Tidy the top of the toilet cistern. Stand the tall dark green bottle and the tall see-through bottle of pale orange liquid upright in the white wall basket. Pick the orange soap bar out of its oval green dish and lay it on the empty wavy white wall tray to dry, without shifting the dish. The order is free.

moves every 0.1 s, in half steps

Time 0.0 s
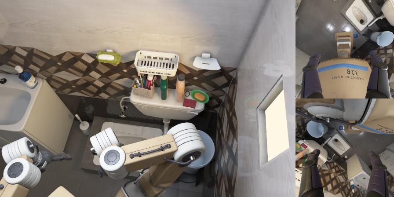C562 R459731302500600500419500442126t500426646i500574647e515674300 L397732297500600500581500558126t500575646i500426647e384676234

R499498496t500501500i500499500 L499498496
R496506508498504504500t500512500i500488500e511508512
R490520531495512511500e524520530
R485534555494520519500t500511499i500489499
R481542570492526523500t500507499i500490499
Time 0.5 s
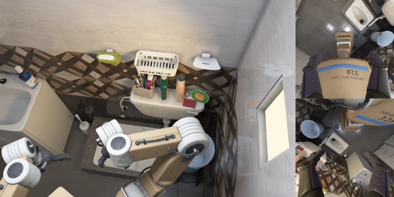C562 R456736310490599496413490451105t500439646i500560647e519678306 L397732296500600500581500558126t500575646i500426647e384676235

R479548578490530527500t500506500i500489500
R481548577491530529500t500505500i500488500
R486548574492532530500t500506500i500488500
R489546571491532529500t500507500i500488500
R492546569492534527500t500508500i500488500
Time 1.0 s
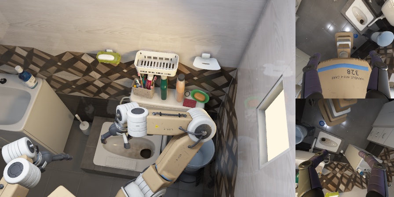C562 R452750331464593492409463478078t500448646i500543647e529696322 L397732297500600500581500558126t500575646i500426647e384675234

R496544564492532527500t500508500i500495500
R499544562492532527500t500508500i500495500
R502542562492534527500t500508500i500496500
R505542560492534527500t500508500
R508540556492534527500t500502500i500493499
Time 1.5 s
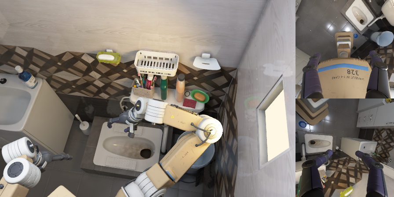C562 R452761348441581498419441508059t500461646i500536647e539719328 L397732297500600500581500558126t500575646i500426647e384675234

R510538552494534526500t500511499i500480496
R511538551492534527500t500504499i500494499
R515538548492534527500t500502500i500505501e517612483
R516536547493532525500
R521536547493534525500
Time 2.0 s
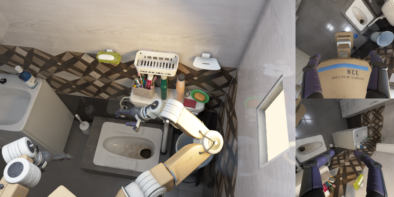C562 R455771363424564512442426534052t500464646i500533646e545747325 L397732297500600500581500558126t500575646i500426647e384676234

R520534545492534527500e510584459
R522534541492534527500e511574450
R526534540491534526500
R525532539493534525500
R525532539492534527500
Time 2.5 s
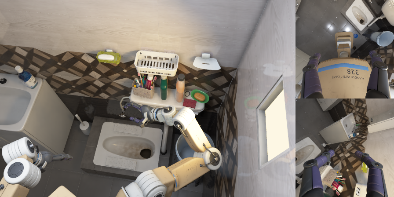C562 R461780374418548530472419552054t500464646i500535647e546768313 L397732297500600500581500558126t500575646i500426647e384676234

R525532536492532527500
R527532535491534526500
R527530532491532526500
R529530534492532527500
R529530534492534527500
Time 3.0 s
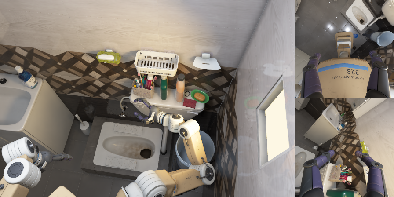C562 R469789386420529553512422562054t500464646i500535647e541784301 L397732297500600500581500558126t500575646i500426647e384676234

R529528531491534526500
R532528531491534526500
R530528532491532526500
R530528532492532527500
R532528531494534526500
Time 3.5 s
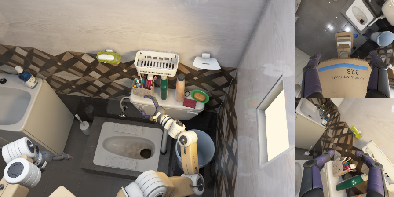C562 R478797396433516573548435559054t500464646i500535647e531797292 L397732297500600500581500558126t500575646i500426647e384676234

R531528530493534525500
R531528530491534526500
R532528531491532526500
R532528531491532526500
R532526531491532526500
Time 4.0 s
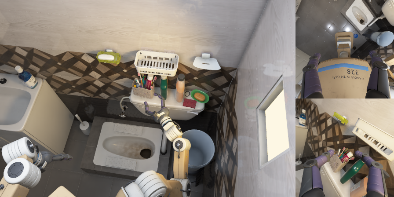C562 R487805406455509589577454544054t500464646i500535647e517805288 L397732297500600500581500558126t500575646i500426647e384676234

R530526532491534526500
R530526532491534526500
R530528532491534526500
R531528534491534526500
R531528534491534526500
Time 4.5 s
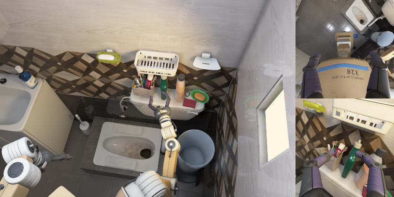C562 R496814416481509598595478521054t500464646i500535647e503810291 L397732297500600500581500558126t500575646i500426647e384676234

R530528535491534526500
R530528535493534525500
R527524532492532523500
R523518525494526519500
R513510515496518512500
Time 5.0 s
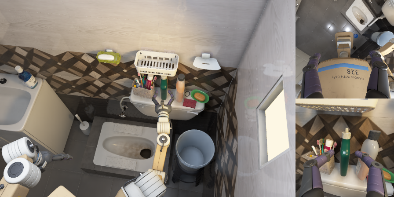C562 R503821424503513599600498497054t500464646i500535647e490810299 L397732297500600500581500558126t500575646i500426647e384676234

R505500504
hold
hold
hold
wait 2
R499492496
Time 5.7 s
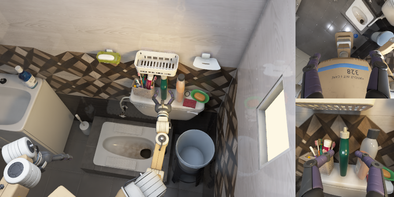C562 R504822425506514599600500494054t500464646i500535647e488809300 L397732297500600500581500558126t500575646i500426647e384676234

hold
hold
hold
R501498519
R501502543
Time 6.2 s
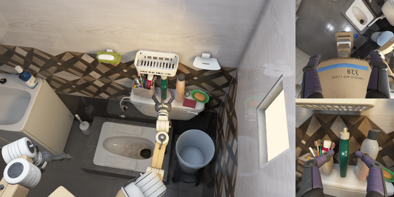C562 R504821428506514599600500494054t500464646i500535647e488809301 L397732296500600500581500558126t500575646i500426647e384676234

R503506564
R503508574
R503506567
R503502549
R500500534
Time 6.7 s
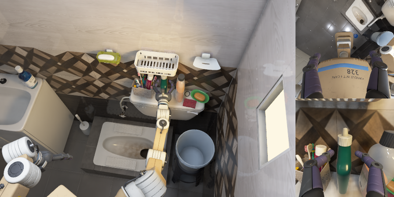C562 R505824444506513599600500494054t500464646i500535647e491800320 L397732297500600500581500558126t500575646i500426647e384676234

R501498522498498501500
R500496510
hold
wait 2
R499496496
Rt500505500i500495500
